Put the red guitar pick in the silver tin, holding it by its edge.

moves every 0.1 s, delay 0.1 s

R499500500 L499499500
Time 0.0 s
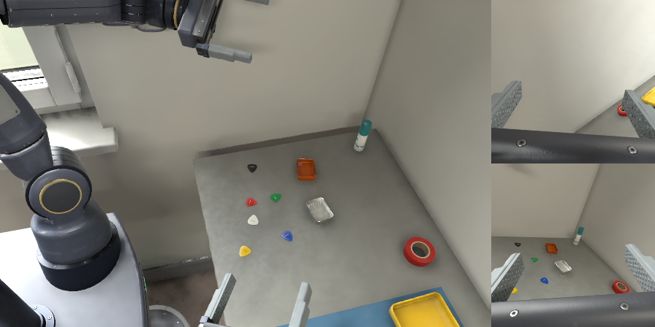C551 R510641310535507593586459471110e444575238 L508600408596507474474541413110e388576381

L498505497499500501500
L497514492498499504500
L496525486496498507500
L494534483494498510494
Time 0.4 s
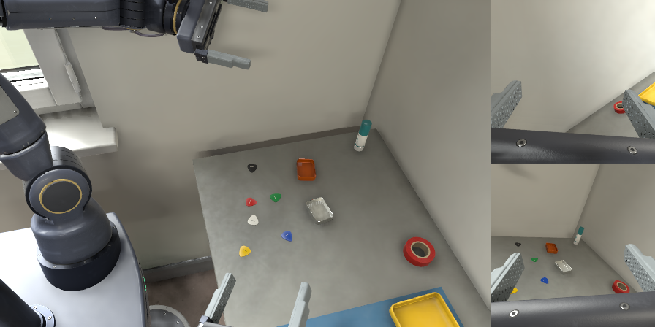C551 R510641310535507593586459471110e444575238 L507603406596510475473538412110e388576380

L493542481493498511500
L492545483493497512494
L492547485493497512500
L491548487493497513494
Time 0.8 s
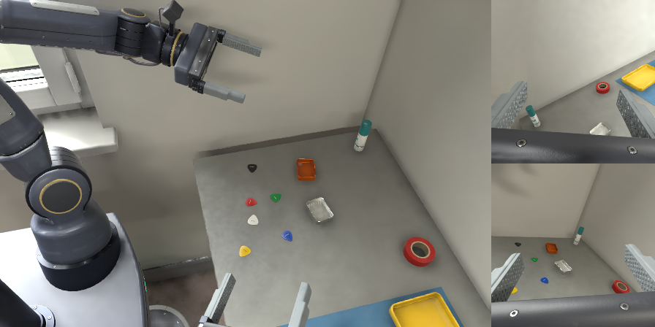C551 R510641310535507593586459471110e444575238 L505621399595523477472525407098e386576379

R500499500 L491550488493498513500
L491551490493498513495
L491550493493497513500
L491549495493497513494
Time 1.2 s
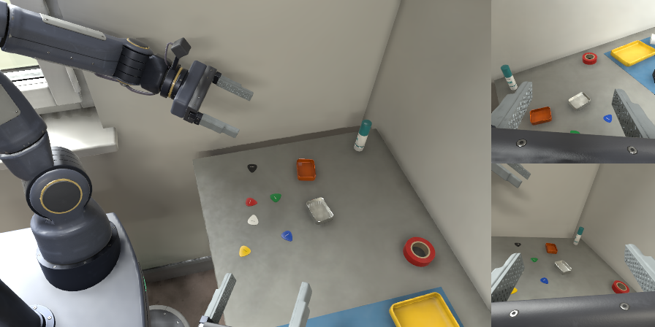C551 R510641310535507593586459471110e444575238 L501642394590537477472510405087e389575381

L491549496493497512500
L490550498493497513494
L490551499492497513500
L490551501493497513500
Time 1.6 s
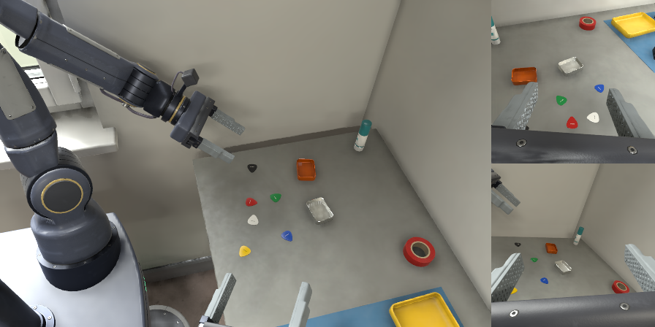C551 R510641310535507593586459471110e444575238 L498662393583550477476495403075e398574387

L490547501493498512500
L491540502494498510500
L493531502496498508500
L495521502497498506500
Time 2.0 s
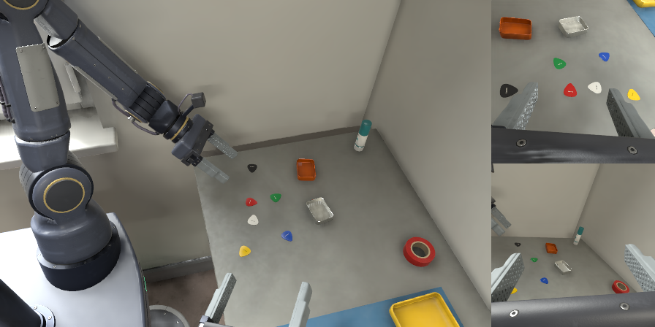C551 R510641310535507593586459471110e444575238 L494680393575560474480482404075e412576396

L497513501
hold
hold
hold
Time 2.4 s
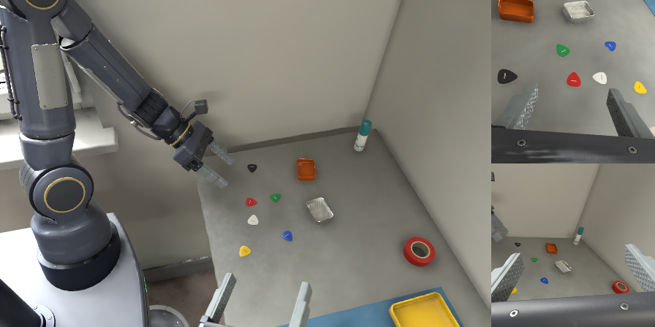C551 R510641310535507593586459471110e444575238 L493685394573563474483480404075e418578400

L499499500
L499499500500500500492
L501500499499496503500
L504502497497490507484
L508504495495483512500
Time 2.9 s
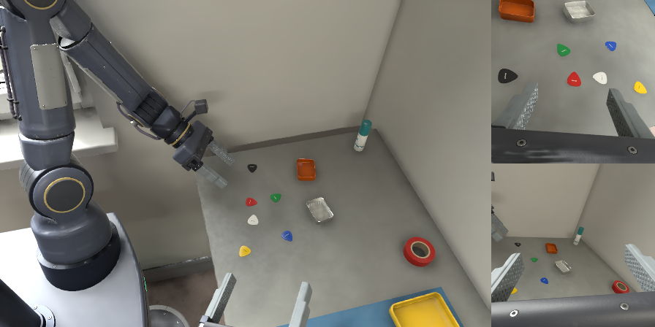C551 R510641310535507593586459471110e444575238 L493685394573564475485479403075e417578399

L510505495494477516475
L510506494494473518500
L510507494493472519467
L510508494493472519500
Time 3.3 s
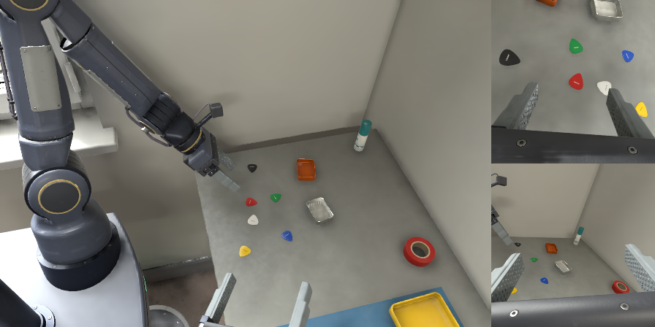C551 R510641310535507593586459471110e444575238 L498687392564576490518472406068e418577397

L510508495493472518484
L510508494493473518500
L509509494493473518500
L508510495493473519500
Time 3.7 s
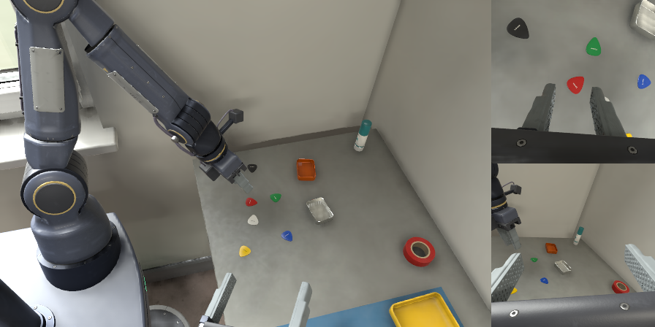C551 R510641310535507593586459471110e444575238 L502691390543590503561473425038e427578398

L507511496493472519500
L506512496492472518500
L504513497493473518500
L503514498494479515500
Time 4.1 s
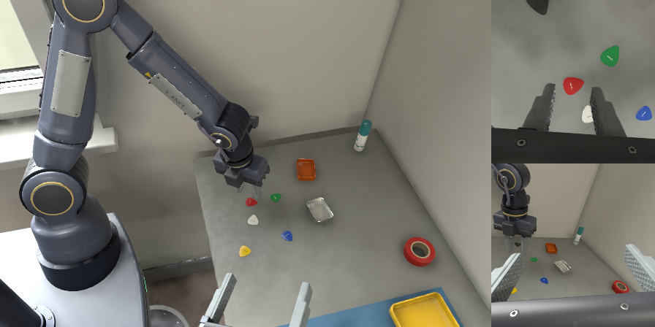C551 R510641310535507593586459470110e444575238 L505696388516599504590487458038e442583399

L502515499496486509500
L500514500499493504500
L499511500500498501500
L499507500
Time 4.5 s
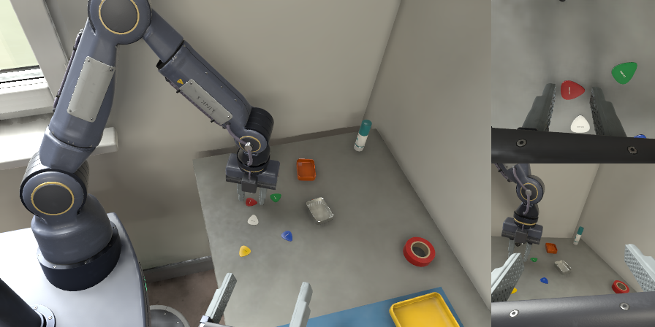C551 R510641310535507593586459471110e443575238 L506702387500600500598500479038e452588400

L499505501
hold
hold
L499503500500501500489
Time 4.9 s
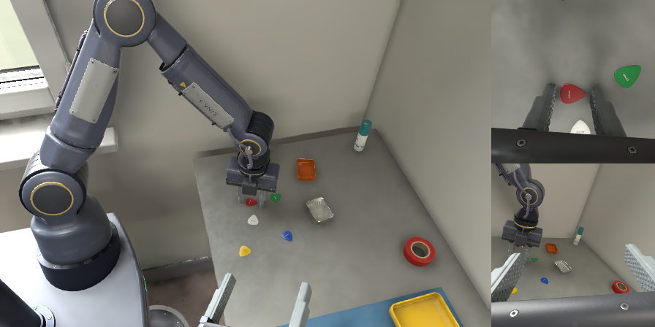C551 R510641310535507593586459471110e444575238 L506704387500600500598500479038e453589400

hold
hold
L499503501500500500500
hold
L500499500
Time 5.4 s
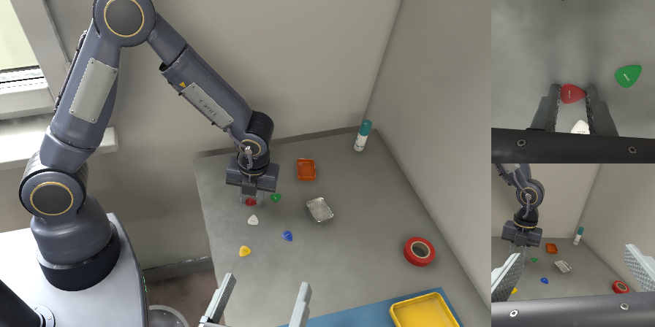C551 R510641310535507593586459471110e444575238 L506704387500600500598500479027e453589400

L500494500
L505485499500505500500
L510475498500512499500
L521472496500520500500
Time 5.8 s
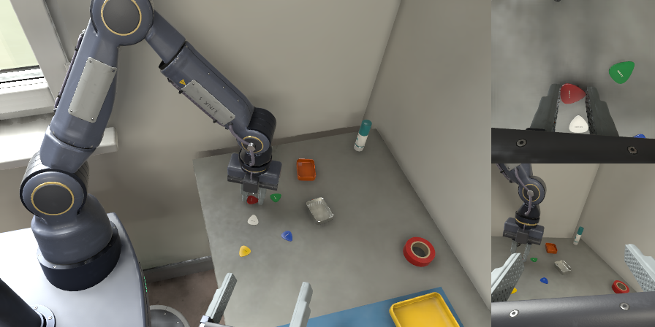C551 R510641310535507593586459471110e444575238 L508700387500600500597500475028e452589400

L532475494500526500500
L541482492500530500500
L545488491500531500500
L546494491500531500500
